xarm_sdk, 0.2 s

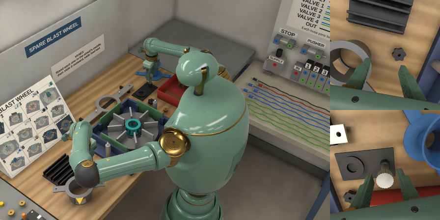R 511 -417 65, 1 1 -100, 1 -100 -1, 44. L 431 297 91, 1 -1 -100, -12 -99 1, 54. Base. Camera -318 1110 1438, 31 -66 -69, -88 -47 5
right.set_servo_cartesian([510.7, -416.7, 64.5, -179.7, -0.7, 0.6])
right.set_gripper_position(338)
left.set_servo_cartesian([431.1, 297.2, 91.3, 179.7, -0.6, -6.7])
left.set_gripper_position(415)
base.move(0.0, 0.0, 0.0)

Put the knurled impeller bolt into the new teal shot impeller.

right.set_servo_cartesian([511.3, -416.9, 64.2, -179.7, -0.8, 0.6])
right.set_gripper_position(0)
left.set_servo_cartesian([431.1, 297.2, 91.3, 179.7, -0.7, -6.7])
base.move(-0.2, 0.2, 0.0)
